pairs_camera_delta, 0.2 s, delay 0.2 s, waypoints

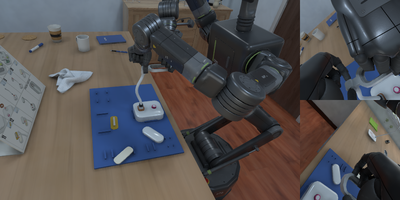R 65 -125 791, -25 79 56, 27 62 -74, 24, tips 16 20 107, 16 74 107, 7 44 68, -10 40 60, -21 40 54. L -27 -116 767, -6 78 63, 24 62 -75, 9, tips 18 -30 107, 18 -62 108, 6 -45 62, -10 -43 56, -22 -42 50. Base. Camera 626, 8 -78 -62

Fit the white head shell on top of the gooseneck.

R: position x=+0 y=+0 z=+0 rotation rx=+0.4 ry=+0.1 rz=-0.1 grip=-14 thumb thumb_x=+1 thumb_y=+7 thumb_z=-1 index index_x=+1 index_y=-6 index_z=-1 middle middle_x=+0 middle_y=+0 middle_z=-5 ring ring_x=+0 ring_y=+1 ring_z=-3 little little_x=+0 little_y=+0 little_z=-1 | L: position x=+1 y=-9 z=-10 rotation rx=-0.1 ry=-0.3 rz=+0.5 grip=+8 thumb thumb_x=-1 thumb_y=+7 thumb_z=+0 index index_x=-1 index_y=-7 index_z=+0 middle middle_x=+0 middle_y=+0 middle_z=+2 ring ring_x=+0 ring_y=+0 ring_z=+2 little little_x=+0 little_y=+1 little_z=+1 | base forward=+0 left=+0 turn_left=+0.0
